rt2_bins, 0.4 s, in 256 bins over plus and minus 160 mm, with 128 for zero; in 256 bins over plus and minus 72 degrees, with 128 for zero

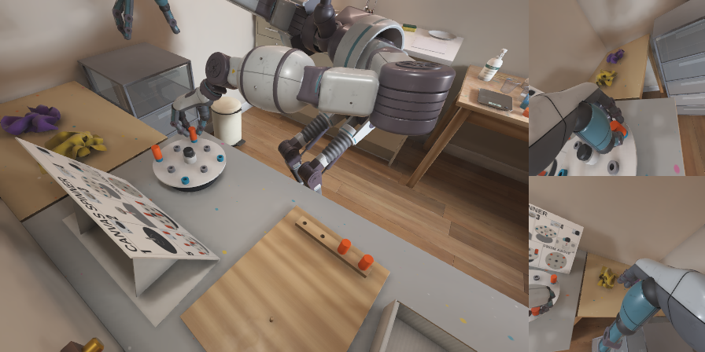R 747 -105 1160, 0 0 -100, 100 0 0, 119, tips 21 -14 152, 30 130 154, 6 130 155. L 717 82 906, 3 -4 -100, -86 50 -5, 16, tips 20 -41 152, 34 -76 155, 8 -78 155. Camera 861 782 1405, -37 -58 -72, -87 48 6

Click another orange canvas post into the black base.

0 128 128 128 128 128 128 0 128 128 128 128 128 128 128 128 128 128 130 143 128 128 128 194 129 134 129 128 122 128 129 123 128
